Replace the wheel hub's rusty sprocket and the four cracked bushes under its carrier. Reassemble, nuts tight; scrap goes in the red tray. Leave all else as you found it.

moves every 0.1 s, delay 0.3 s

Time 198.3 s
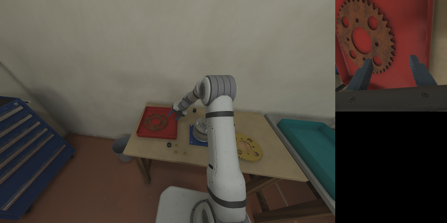C541 R506651404451587505586550491060e537544330 E510542

R540470479498501488500
R541472478498501488500
R542474477498500488500
R544477477498500489500
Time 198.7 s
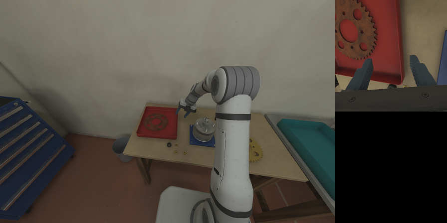C541 R520638398463593504592537488060e540532318 E510542

R545480476498501489500
R546484475498501488500
R544491476499501489500
R540500478499501490500
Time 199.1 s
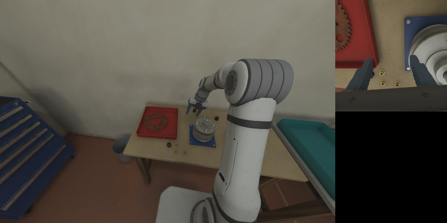C541 R538627388479598502597521487060e544524306 E510542

R529513485498500492500
R516524492498500494500
R507530497
R502529499
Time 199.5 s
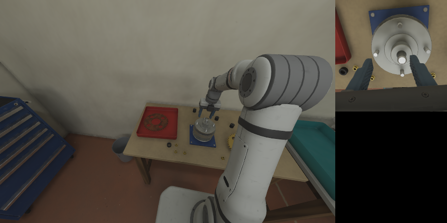C541 R558623377496600501599504485060e546520297 E510542

R500522499
R499515500
R499507500
R500502500
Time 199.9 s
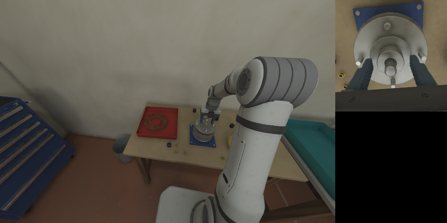C541 R561635376500600499599500485060e548522301 E510542

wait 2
R500500500500500500460
R500500500500500500460
R500500500500500500460
R500499500500500500460
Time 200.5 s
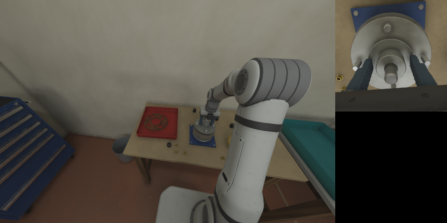C541 R561638376500600500599500485060e548523303 E510542

R500499500500500500460
R500499500500500500490
R500499500500500500490
R500499500500500500490
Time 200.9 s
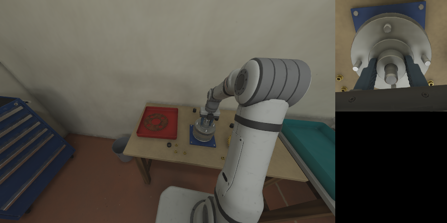C541 R561638376500600500599500485044e548523303 E510542

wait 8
R500490500
R500480500
R500471500
R500466500501500500500
R500455499
R501450499
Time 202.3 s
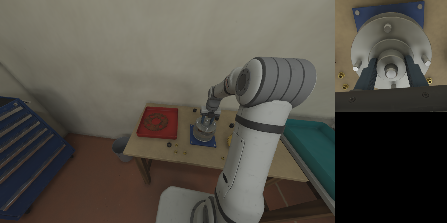C541 R561635376500600499599500485044e548522301 E510542

R505454500
R512464501
R523477502
R534490502
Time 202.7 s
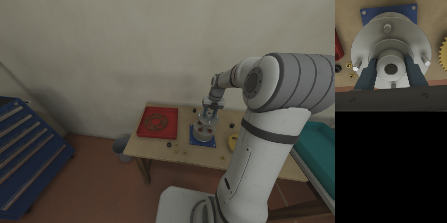C541 R561616376500600500599500485044e546518294 E510542

R544504504
R549513504
R550519504
R549521503
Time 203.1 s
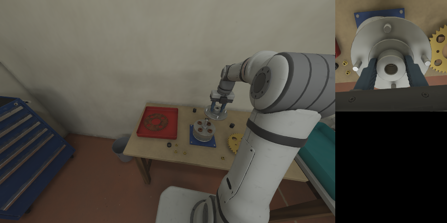C541 R572608377500600500599500485044e549518292 E510542

R549522504
R550522504
R550522504
R549522503
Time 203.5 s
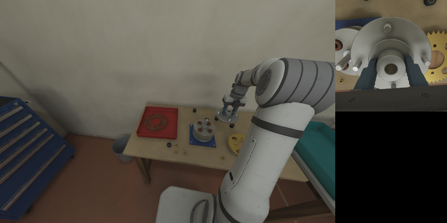C541 R594617378499600500599501485044e558522299 E510542

R549522503
R549522504
R549522504
R549522504
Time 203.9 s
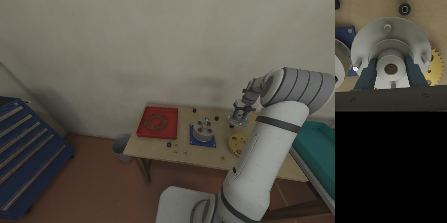C541 R615628380499600500599501485044e569530306 E510542

R549522504
R549522504
R547524504
R542526503
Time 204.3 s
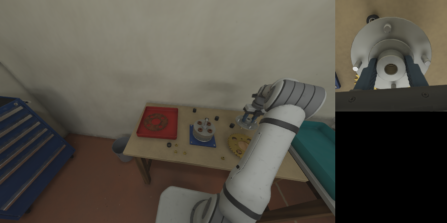C541 R636638382499600500599501485044e582541313 E510542

R530528502
R517526502
R507520501500500499500
R502513501
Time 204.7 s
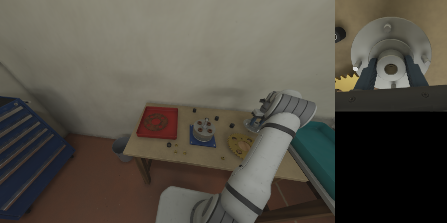C541 R655650383499600500599501485044e595556318 E510542

R499506500
hold
hold
hold
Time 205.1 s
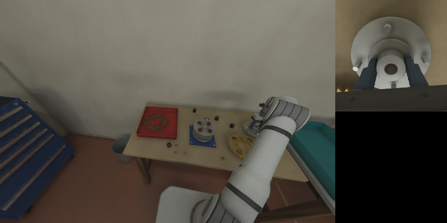C541 R658659383500600500599500485044e600564320 E510542

R500498500
R500500500
R499501499
R499502499
R499502499
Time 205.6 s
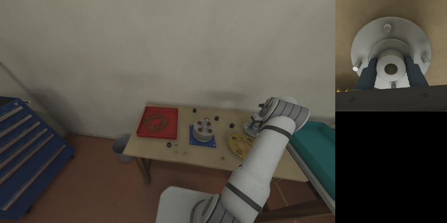C541 R658659384500600500599500485044e600564321 E510542

R500497500
hold
hold
hold
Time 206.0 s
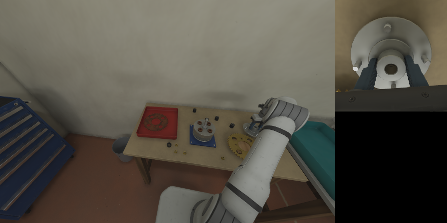C541 R658660384500600500599500485044e600565321 E510542

hold
hold
R500499499500500500510
R500499499500500500508
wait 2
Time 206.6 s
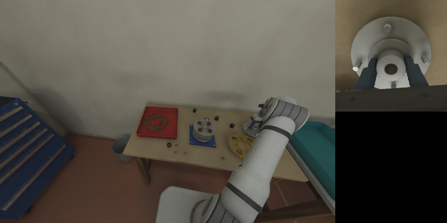C541 R658660384500600500599500485044e600565321 E510542

R499501500
hold
hold
hold
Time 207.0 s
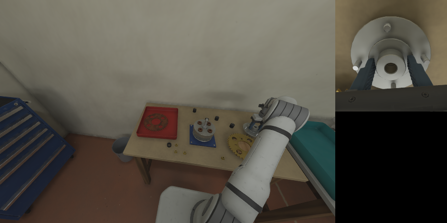C541 R658659384500600500599500485052e600564321 E510542

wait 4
R500490500
R498479499
R490473499500501500500
R479475500500502500500
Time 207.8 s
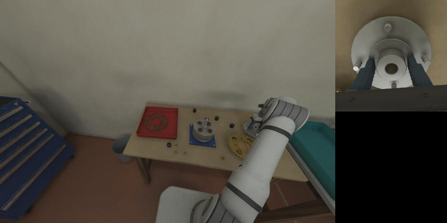C541 R658660384500600500599500485052e600565321 E510542

R465482500500503500500
R453487499500503500500
R447490499500504500500
R446492499500504500500
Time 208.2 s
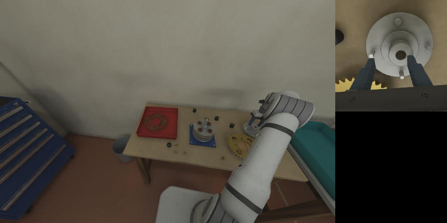C541 R652649384500600500599500483052e596558319 E510542

R447493499500504501500
R447492499500503501500
R446492499500503500500
R446493499500504500500
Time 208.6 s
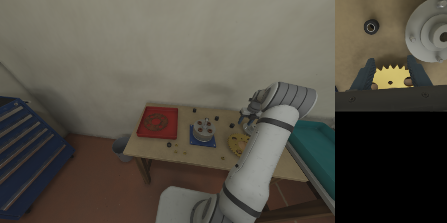C541 R632646383501600500598499478052e584544316 E510542

R446493499500504501500
R447492499500504501500
R447492499500504501500
R447493499500503500500
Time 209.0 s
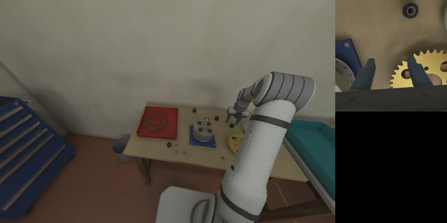C541 R606642383501600500596499472052e571535313 E510542

R448495499500503500500
R451497499500503501500
R464505500500503501500
R478514500
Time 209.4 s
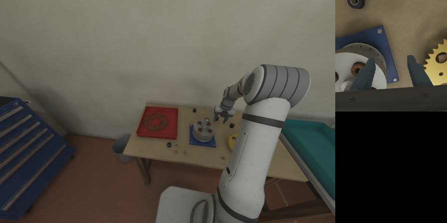C541 R584639382501600500594499467052e559529310 E510542

R491516500
R497513500
R500507500
hold
